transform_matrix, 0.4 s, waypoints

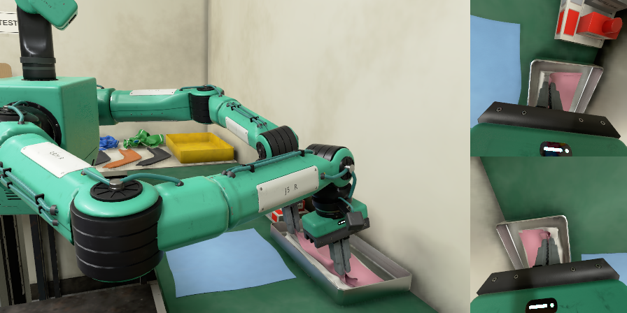R 694 -362 47, 24 5 -97, -95 -21 -24, 2. L 649 -175 43, 25 6 -97, 94 21 25, 3. Base. Camera 409 -997 428, 12 96 -25, 99 -11 2
right matrix: 0.219 -0.946 0.240 0.694 -0.976 -0.215 0.045 -0.362 0.009 -0.244 -0.970 0.047; gripper: 0.002
left matrix: -0.217 0.945 0.247 0.649 0.976 0.208 0.062 -0.175 0.007 0.254 -0.967 0.043; gripper: 0.003
base: 0.000 0.000 0.000

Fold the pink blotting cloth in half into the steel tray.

right matrix: 0.220 -0.955 0.201 0.688 -0.975 -0.217 0.039 -0.364 0.006 -0.204 -0.979 0.035; gripper: 0.003
left matrix: -0.216 0.954 0.209 0.644 0.976 0.209 0.056 -0.176 0.010 0.216 -0.976 0.032; gripper: 0.002
